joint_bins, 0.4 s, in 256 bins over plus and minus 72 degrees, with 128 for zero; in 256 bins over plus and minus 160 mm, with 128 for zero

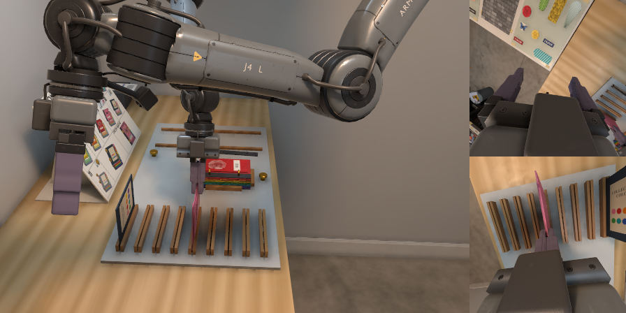R joints 40 31 -93 93 -34 -36 62, 342 -36 934, 15 31 -94, 90 -44 0, 4. L joints 33 9 -11 79 -28 -99 24, 635 266 1177, 25 28 -93, -12 -94 -31, 94. Torso joints 786. Base. Camera 657 779 1496, -39 -78 -48, -90 43 4

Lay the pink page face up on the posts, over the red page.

133 143 131 152 116 123 140 0 128 128 128 128 128 128 128 255 128 128 128 128
